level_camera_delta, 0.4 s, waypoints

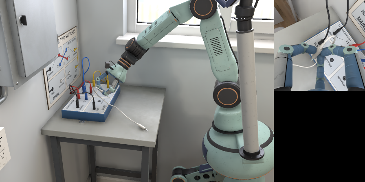R -147 553 1141, -58 73 -36, -38 15 92, 7, tips 0 -15 132, 8 7 130, -6 7 130. Base. Camera 1465, 1 43 90, 100 -1 0

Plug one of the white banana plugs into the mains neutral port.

R465495530513478532493t500508495i494494495m505493495
